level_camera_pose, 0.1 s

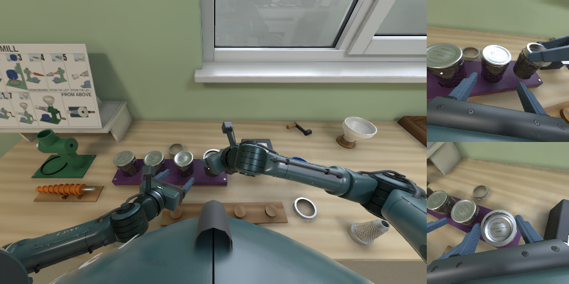R 1 436 340, -39 71 59, 84 0 55, 72. L -116 473 283, 29 50 82, 94 0 -34, 83. Base. Head 0 47. Camera 564, 0 73 68, 100 0 0
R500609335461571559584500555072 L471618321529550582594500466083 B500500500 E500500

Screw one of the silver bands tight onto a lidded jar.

R501612335462572558584500554062 E501500
